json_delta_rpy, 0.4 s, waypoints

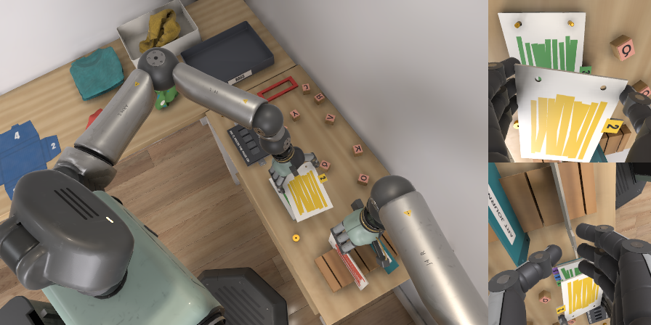R 452 -217 969, -16 15 -98, -87 44 21, 16, tips 0 -18 145, 23 16 147, 0 16 147, -23 16 146. L 533 21 899, 17 -13 -98, 89 -40 21, 105, tips 0 62 145, 23 -58 147, 0 -60 146, -23 -63 147. Base. Camera 191 -289 1892, 24 41 -88, 68 -72 -15

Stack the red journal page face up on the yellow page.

{"right": {"position": {"x": -17.5, "y": -21.7, "z": -17.4}, "rotation": {"roll": -7.2, "pitch": -6.0, "yaw": 7.6}, "grip": 0.13, "thumb": {"thumb_x": 0.0, "thumb_y": -0.2, "thumb_z": 0.0}, "index": {"index_x": 0.0, "index_y": -0.1, "index_z": 0.3}, "middle": {"middle_x": 0.0, "middle_y": 0.3, "middle_z": 0.1}, "ring": {"ring_x": 0.0, "ring_y": 0.1, "ring_z": 0.1}}, "left": {"position": {"x": -6.3, "y": 26.1, "z": -37.9}, "rotation": {"roll": 7.0, "pitch": 8.9, "yaw": 8.8}, "grip": 0.71, "thumb": {"thumb_x": 0.0, "thumb_y": -13.3, "thumb_z": 1.4}, "index": {"index_x": 0.0, "index_y": 8.2, "index_z": 1.1}, "middle": {"middle_x": 0.0, "middle_y": 8.3, "middle_z": 1.1}, "ring": {"ring_x": 0.0, "ring_y": 5.3, "ring_z": 1.1}}, "base": {"forward": -0.8, "left": 0.1, "turn_left": 0.0}}
